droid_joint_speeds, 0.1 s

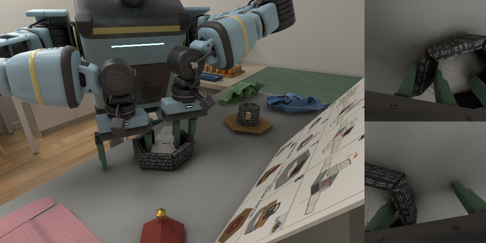R joints 119 33 -94 115 -96 87 -99, 443 -110 15, 1 -2 -100, 3 -100 2, 99. L joints 138 20 -112 110 98 -68 87, 443 45 31, 0 -3 -100, 2 -100 3, 30. Torso joints 316. Base. Camera 919 -150 337, -84 33 -44, 38 93 -1

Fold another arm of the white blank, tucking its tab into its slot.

[0.00, 0.00, 0.00, 0.00, 0.00, 0.00, 0.00, 0.09, -0.04, -0.06, -0.04, -0.03, -0.06, -0.01, 0.04, 0.73, 0.000, 0.000, 0.000, 0.00]
